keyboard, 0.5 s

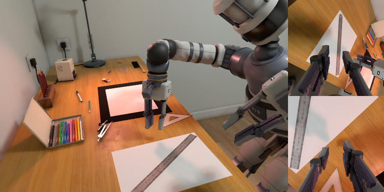R 15 391 600, -8 99 -13, -90 -1 44, 30. L 189 278 386, -67 73 15, -61 -66 44, 28. Camera 1201, -2 43 90, 100 6 0

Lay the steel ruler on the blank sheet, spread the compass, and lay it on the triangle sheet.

R> a116 f1 w15 k8 q14 j7
